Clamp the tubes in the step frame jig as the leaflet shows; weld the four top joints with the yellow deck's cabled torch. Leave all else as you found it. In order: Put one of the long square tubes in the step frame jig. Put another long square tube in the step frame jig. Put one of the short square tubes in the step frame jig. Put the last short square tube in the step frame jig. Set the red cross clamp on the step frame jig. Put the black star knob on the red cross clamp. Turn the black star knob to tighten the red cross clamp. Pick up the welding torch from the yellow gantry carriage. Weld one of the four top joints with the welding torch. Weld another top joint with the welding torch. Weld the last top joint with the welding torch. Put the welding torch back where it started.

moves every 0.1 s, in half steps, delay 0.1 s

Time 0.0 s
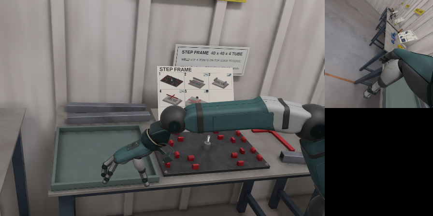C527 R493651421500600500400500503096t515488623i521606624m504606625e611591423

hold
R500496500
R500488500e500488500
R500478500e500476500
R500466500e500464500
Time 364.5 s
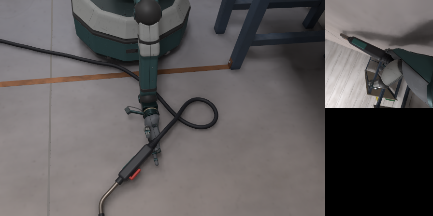C554 R512748390494441420539573443077t515513624i526639603m504572627e502673478

hold
Rt500503500i500499501m501493499
Ri500504496m500491500
Rt500502500i500505495
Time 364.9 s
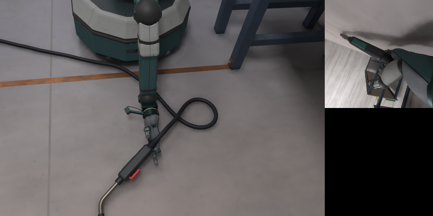C554 R512748390494441420539573443072t515515625i526637605m504568626e502673478

Ri500504495
Ri500499501
Ri500497503
hold
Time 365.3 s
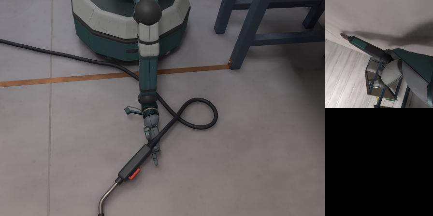C554 R512748390494440420539573443070t515516624i525636605m503565627e502673478

hold
Ri500502498
Ri500505495
hold
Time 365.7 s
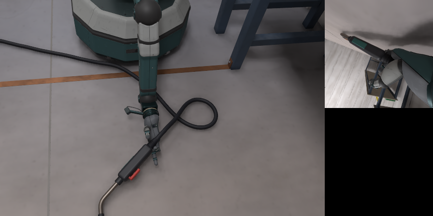C554 R512748390494440420539573443071t515516624i525637604m503565627e502673478

Ri500502498
Ri500497503
R497496499
R511494512503498501500i500496503
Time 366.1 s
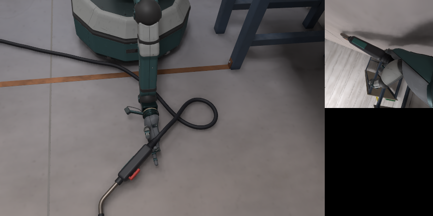C554 R512748390494440420539573443070t515516624i525637605m503565627e502673478

R525494526504496502500i500498502
R534492535507494503500
R535488537507492503500
R537486540507492503500m500496500
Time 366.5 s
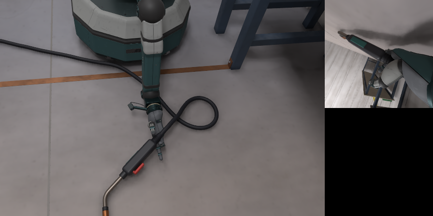C554 R518747396499443418540575447069t515516625i525636606m503564627e506668478

R537486540508492502500m500495500
R539486539508492502500m500494499
R539484539508492502500m501494499
R540484541508490502500m501495499
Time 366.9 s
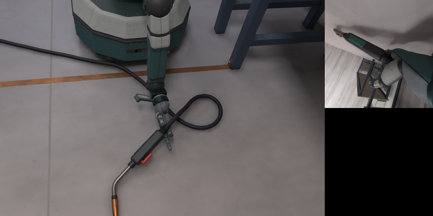C554 R527745405505447415541579454067t515516625i525635606m504560627e511661478

R539484539508490502500
R539484539508490502500
R539482539508490502500
R536482536507490503500
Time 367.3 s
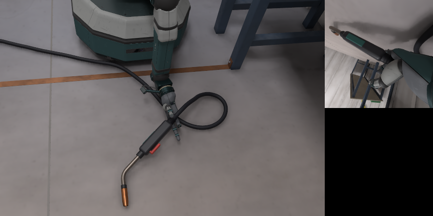C554 R535742414512452413542582461066t515516625i525635606m504558626e517654479

R530486530507492503500m500496499
R520490518m500495499
Rm500494499
Rm500494499
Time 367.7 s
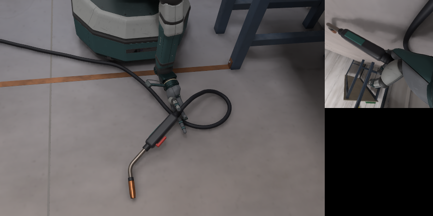C554 R540741418516454413543583464064t515516625i525635606m504554626e520650480

hold
R499494498
R494480492504502492500
R490464485507504488500
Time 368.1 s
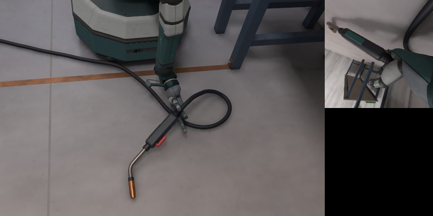C554 R539739418515454412544583465063t515516625i525635606m504552626e520649480

R485452479509506484500
R486446476511506480500
R485442474511508478500
R482442474509508477500
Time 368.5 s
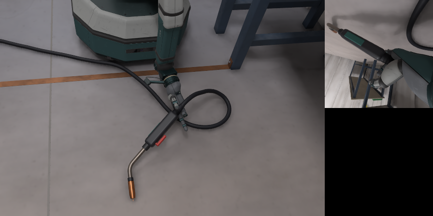C554 R536728413504459409554578468063t515516625i525635606m504551626e518638480

R479444473509508477500
R479446473510508479500
R476448473510508479500m500496499
R476450473507508478500m500495499
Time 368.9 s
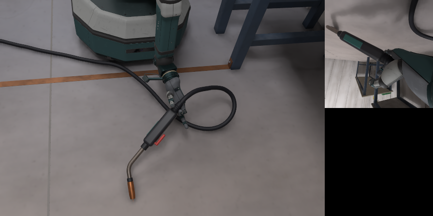C554 R531719408494464407562572468062t515516625i525635606m504550625e514628481

R474450472507508478500m501494498
R474450472507510478500m501495498
R471452471507510478500m500495498
R471456471507510478500m500495498
